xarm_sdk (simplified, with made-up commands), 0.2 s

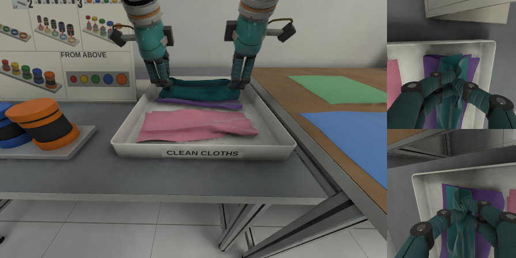R 561 -113 71, 42 -4 -91, -90 6 -42, 0, tips 0 10 140, 12 24 145, -12 23 145. L 559 79 63, 41 -4 -91, 91 -7 42, 0, tips 0 12 144, 12 -2 145, -12 -1 145. Base. Head 0 40. Camera 190 0 196, 77 0 -64, 0 -100 0
right.set_servo_cartesian([560.8, -113.4, 71.2, -155.0, -0.4, -94.2])
right.set_gripper_position(0)
right.move_thumb(0.0, 9.6, 139.8)
right.move_index(11.5, 24.4, 145.2)
right.move_middle(-11.5, 23.3, 144.9)
left.set_servo_cartesian([559.5, 78.7, 62.5, 155.4, 0.6, 85.2])
left.set_gripper_position(0)
left.move_thumb(0.0, 11.8, 143.7)
left.move_index(11.5, -2.1, 144.8)
left.move_middle(-11.5, -1.3, 145.2)
base.move(0.0, 0.0, 0.0)
head.move(0.1, 40.1)

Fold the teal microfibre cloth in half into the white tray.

right.set_servo_cartesian([558.7, -113.4, 69.7, -155.0, -0.4, -94.2])
right.move_thumb(0.0, 11.8, 138.7)
right.move_index(11.5, 21.5, 144.4)
right.move_middle(-11.5, 20.8, 144.8)
left.set_servo_cartesian([556.5, 78.7, 60.5, 155.4, 0.6, 85.2])
left.move_thumb(0.0, 1.3, 139.0)
left.move_index(11.5, 5.1, 141.7)
left.move_middle(-11.5, 6.8, 141.0)
base.move(0.0, -0.2, 0.0)
